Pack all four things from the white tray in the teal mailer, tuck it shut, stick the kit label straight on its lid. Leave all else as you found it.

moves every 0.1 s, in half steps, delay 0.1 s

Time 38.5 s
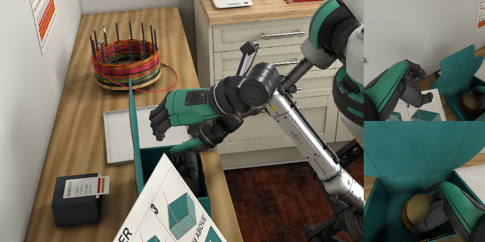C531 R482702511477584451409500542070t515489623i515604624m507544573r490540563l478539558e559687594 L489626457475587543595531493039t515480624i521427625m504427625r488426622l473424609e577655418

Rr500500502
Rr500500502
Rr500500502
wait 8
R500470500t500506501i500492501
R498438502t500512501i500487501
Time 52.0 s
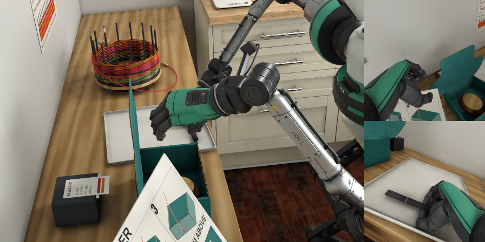C531 R490713602489591460403481483008t518526606i519554608m507544568r491540560l479540554e572615650 L489626457475587543595531493039t515480624i521427625m504427625r488426622l473424609e577655418

R500504500m500500497r499501499l500501499e524532518
Re526534518
Rm500501498r500501499l500501499e520528514
Re514524510
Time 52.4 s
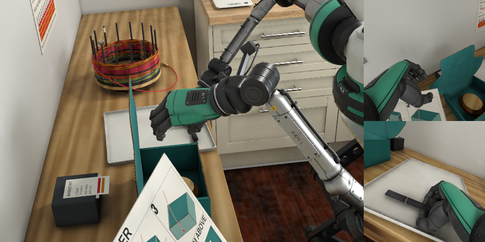C531 R490713602489591460403481483008t518527606i519554608m507544565r490541559l479540553e575619652 L489626457475587543595531493039t515480624i521427625m504427625r488426622l473424609e577655418

Re514518510
R500488502e514502504
R500466500e514480502
R500444496500506504500i501496497r499501499
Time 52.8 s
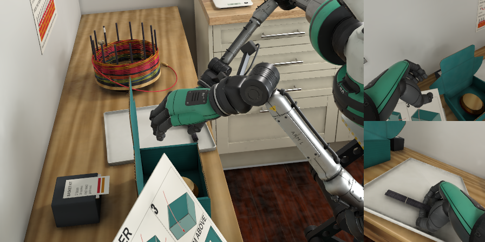C531 R490713602489591460403481483008t518527606i519554608m507545564r490542558l479541552e578621653 L489626457475587543595531493039t515480624i521427625m504427625r488426622l473424609e577655418

R502434488500514508500t499500500i500497498m500500501r499501500
R504438484500518510500m500499502r500500501l500500501
R502448480500518510500m500499503r500499502l500499502
R500458478500518510500i501497498
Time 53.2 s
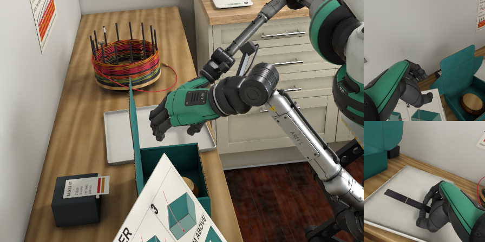C531 R490701601482590462403477491008t517526607i519554608m507544565r490542558l478541552e588624657 L489626457475587543595531493039t515480624i521427625m504427625r488426622l473424609e578655418

R500462478500518510500t500501499m500500502
R498454468500524512500
R498444452500530514500
R494446428500530514500
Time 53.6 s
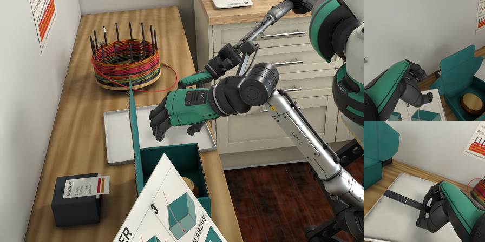C531 R490693596470589465405470504008t517526607i519554608m507544567r490541559l478540554e592628658 L489626457475587543595531493039t515480624i521427625m504427625r488426622l473424609e578655418

R492462408500522508500
R490482392500514500500t500502499r500500501e450676446
R488494386500508496500i500496498r500501500e430652424
R488496382500506496500t500501499i500497499m500500499e422620410
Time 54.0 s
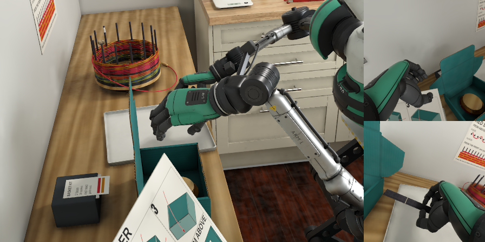C531 R488685580460587470409465520008t517526607i519554608m507544568r490541560l478540554e588654653 L489626457475587543595531493039t515480624i521427625m504427625r488426622l473424609e578655418

R490498384498506496500e424596402
R490496384498506496500m499500500e426574396
R492500386498506496500m500500501r500499501e428558394
R490498386500506496500
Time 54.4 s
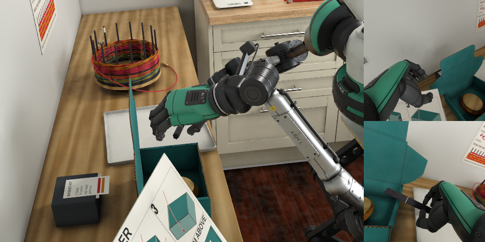C531 R486684557461588471409468525008t518526606i519554608m507544567r490542560l478540554e572675634 L489626457475587543595531493039t515480624i521427625m504427625r488426622l473424609e577655418

R490498386500506496500
R488496386498506496500
R491498386498506496500e452508390
R490502388498506496500e458498394
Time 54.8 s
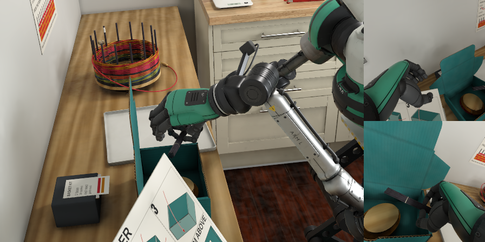C531 R484684534463589472409471529008t518526606i519554608m507544568r490541560l478540554e560682611 L489626457475587543595531493039t515480624i521427625m504427625r488426622l473424609e577655418

R490508392498506494500e462488402
R488530418498504492500e476490430
R488554452496502490500t500502499e494500464
R490568484496500490500i501496497m500500499r500501499
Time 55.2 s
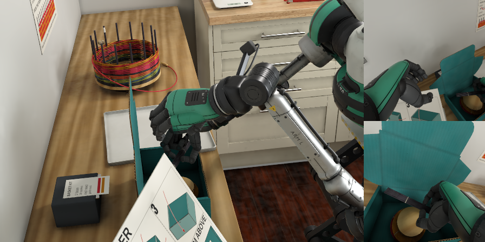C531 R482687513466590473409475533008t518526606i519554609m507544568r490541560l478540554e552680592 L489626457475587543595531493039t515480624i521427625m504427625r488426622l473424609e578655418

R496566498496500492500
R498552502m500501498r500501498l501501499
R500542500t499501499i500497498r500500499
R500526500m499500500
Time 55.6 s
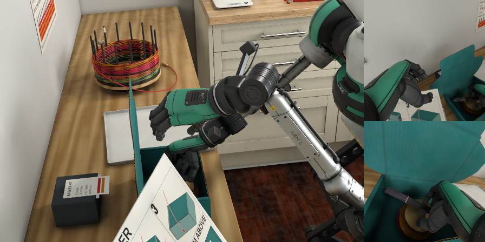C531 R481699510471591471408481533008t518526606i519554608m507544567r490542559l478540554e555683590 L489626457475587543595531493039t515480624i521427625m504427625r488426622l473424609e577655418

R500512502m500499501r500500501l500500501
R500502502m500499502
Rl500499501
hold
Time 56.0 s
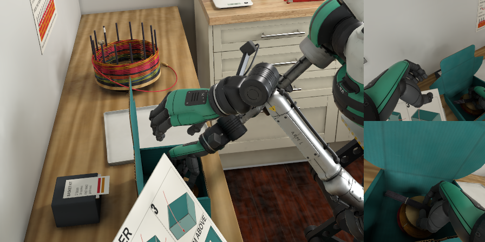C531 R481703511470591471408481534008t518526606i519554608m507544567r490542560l478541554e556684591 L489626457475587543595531493039t515480624i521427625m504427625r488426622l473424609e578655418

Ri500498499 L496498506t500497500i500504500m500503500r500504500l500503500
Rt500501500i500499500l500501500 L478494526496496500500t500496500m500504500r500505500l500504500
R502492500t500499500i500501500 L460490552492490500500i500504500m500504500
R506468502t500498500i500502500 L442486574488486500500t500499500i500501500m499500500l500503500
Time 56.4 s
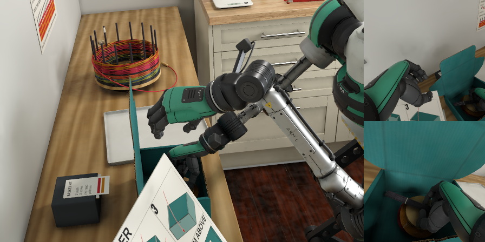C531 R481703510470591471408481533008t517526606i519555609m507543568r490542560l478541554e556684591 L486625460475588541595530494033t515477624i521430625m504430625r488430622l473427609e576654419

R510440504t500497500i500502499e484486502 L434486586488484500500t500492499i500505499m500502500
R516414508500496500500t500497500i500503500e478478506 L436486596488484502500t500499500i500501500m500501500l500501500
R520410516504488502500t499493500i498513499m500500502r500500502l500500501e480478518 L442492600486484502500t500496500i500503500
R524430530506478504500t499495500i498514499m500499503l500500502e492484542 L450496604486484502500t500503501i500498501
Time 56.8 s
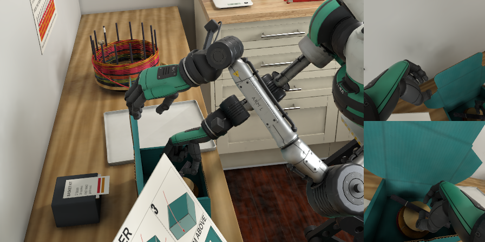C531 R483690511471591471407480532013t517523606i519558608m507544568r490542560l478541554e553682591 L473623477472591531596529501026t515473624i521433625m504431625r488431622l473429609e562649428

R524460544510470506500t499498500m500500505 L456500608486482502500i500498500
R520482552510466506500t500502500r500500502l500500502 L460504610488482502500
R518492552510464506500t500503500i500501500m500501503 L464504606488484502500
R518498552510464506500t501504500r500500502 L472504586490488502500
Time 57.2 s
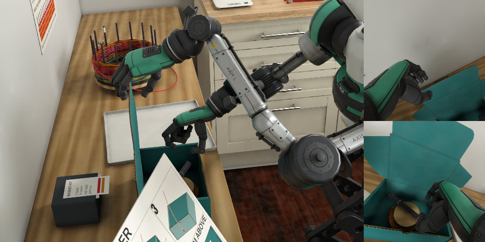C531 R487683520473592471404475511022t516520606i517571607m507543573r490542563l478541557e553679602 L464624498469593519595530510029t515475624i521431625m504431625r488431622l473429609e550642443

R520498550510464506500l500500501 L480502560492492502500
R520498550510464506500r500499501 L490500530
R520498550510464506500t500501500r500499501
R520500550510464506500r500499501l501499501
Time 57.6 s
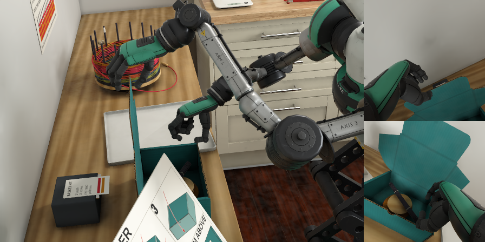C531 R491682530476593471406471485019t517523606i517571607m507544574r490541564l478541558e559676619 L460624508468594513594530513029t515475624i521431625m504431625r488431622l473429609e545638454

R520500550510464504500r500499502l501498502
R518498552510464506500l501499500
R518498550510466506500l500499501
R518498548510468506500
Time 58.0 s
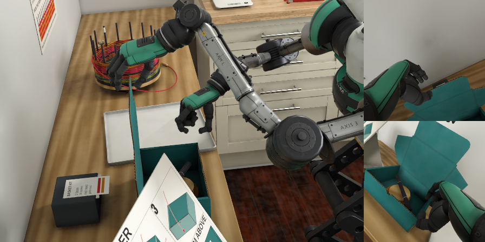C531 R495682540479594473414469460019t517524606i517571607m507544574r490540566l479539559e565668634 L460624508468594514594531513029t515475624i521431625m504431625r488431622l473429609e545638454

R516498540508472504500
R510498524504482502500e516466530
Re504484512
L500500500
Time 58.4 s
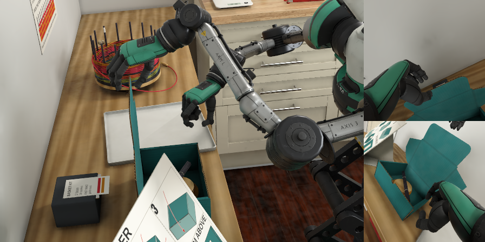C531 R498682547480595474423469445019t517524606i517571607m507544574r490540566l478539560e571660643 L460624508468594514594531513029t515475624i521431625m504431625r488431622l473429609e545638454

hold
hold
Rt500499502i500501504m500500502
Rt501492511i499510513m499501516r500499505l501500502
Rt502479517i501524517m498519539r499505532l502496516
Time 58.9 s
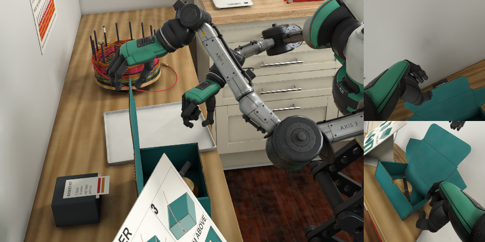C531 R498682547481595474422469445020t517523608i517572610m507544575r490540567l478539560e571660644 L460624508468594514594531513029t515475624i521431625m504431625r488431622l473429609e545639454

Rt499470514i502530511m498543546r495534553l498514541
Rt499474506i505520504m499553532r497557547l493548545
Rt497484500m500540512r499555522l490564525
Ri502504499m500524501l495550501
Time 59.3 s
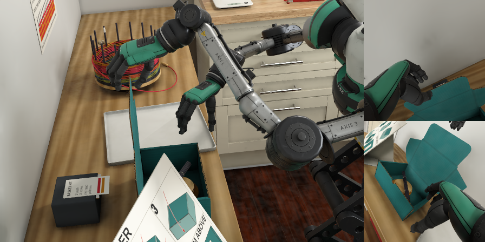C531 R498682547481595474422469445090t517492624i520603625m504590625r487581623l474567609e571660643 L460624508468594514594531513029t515475624i521431625m504431625r488431622l473429609e545639454

Rm500512500r501515498l500519494
Rr500509499l501508496
hold
hold
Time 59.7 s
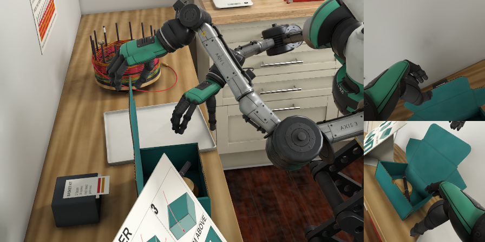C531 R498682547481595474422469445096t515488623i521606624m504606625r488605622l472602603e571660643 L460624508468594514594531513029t515475624i521431625m504431625r488431622l473429609e545639454

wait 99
R500524502 L500518502t500498500i500501500m500501500r500502500l500501500
R498546502 L500534504t500495500i500504500m500504500r500505500l500505500
R500554502 L498544502m500504500
R498538500 L500536500t500499500i500501500m500499500
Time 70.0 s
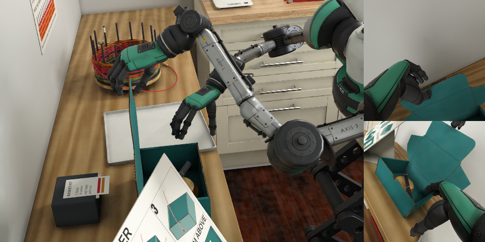C531 R498688547481595474422469445096t515488623i521606624m504607625r488607622l472604602e572661644 L460628509468594514594531513024t515472625i521433625m504434625r488434622l473432610e546641454

R500530500 L500534500t500492498i500503499m500501500e508514488
R502524500 L502528500t500499500i500502500m500502500
R502514500 L502518500t500495499i500503500m500502500
Lt501490497i500506499m500503499
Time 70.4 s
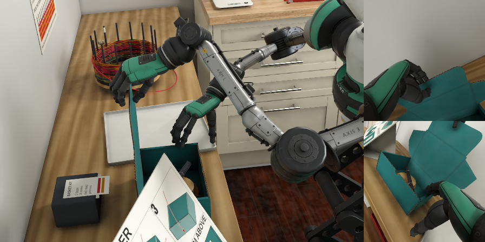C531 R498693547480594474423468445096t515488623i521606624m504608625r488607622l472604602e574663643 L460635509468594514594531513017t515468624i521436625m504436625r488436622l473434610e547644452

Rm500498500 Lt500502500i500500501m500501500
Lt499505501i500498500
Rm499497501 Li500497501m500499501
Rm499497501 Li500499500
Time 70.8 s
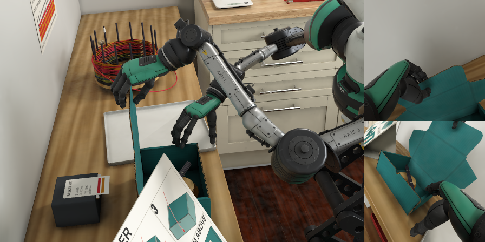C531 R498694547480594474423468445096t515488623i521606624m504608625r488607622l472604602e574663643 L460635509468594514594531513016t515468624i521437625m504437625r488436622l473434610e547645452

hold
Rm499496501 Lt500497500i500504500m500504500r500504500l500505500
Lt500496500i500505500m500505500r500505500l500506500
Rm500496501 Li500505500m500505500r500505500l500506500
Lt500496501i500506500m500505500r500505500l500506500
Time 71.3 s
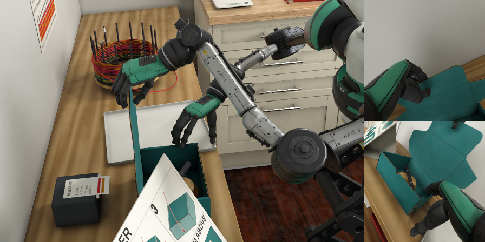C531 R498694547480594473423468445096t515488623i521606624m504607625r488607622l472604602e574663643 L460635509468594514594531513012t515467624i521440626m504440626r488440622l473438610e547645452

Rm500496501 Lt500497500i500506500m500505500r500505500l500506500
Lt500496500i500506500m500506500r500505500l500506500
Lt500494500i500505500m500506500r500505500
Rm500495501 Lt500494498i500503498m500501499r500506500l500502499
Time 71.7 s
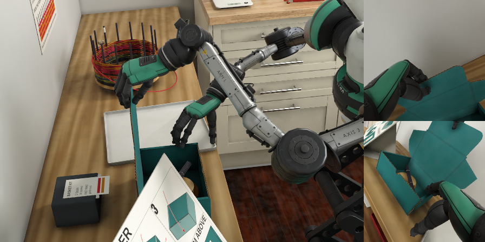C531 R498694547480594473423468445096t515488623i521606624m504607625r488607622l472604602e574663643 L460635509468594514594531513003t515464625i521447626m504446626r488445622l472444610e547645452

Lt501486495i499506497m500501498l501503499
Lt503478490i499510495m500503497r500504498
Lt503477491r501505498
Li499511496m501505498
Lr501505498l501503499
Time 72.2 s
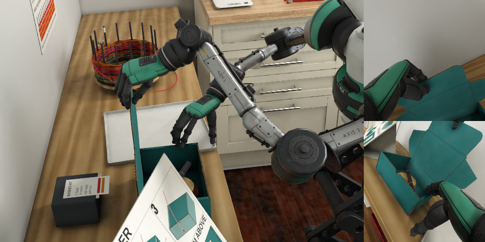C531 R498694547480594473423468445096t515488623i521606624m504607625r488607622l472604602e574663643 L460635509468594513594530512000t515462624i521449625m504448624r487448622l472445610e547645452

hold
Lm500504498
Li500510495
Rm499495502
L506500500498498510500
L518502502498498524500
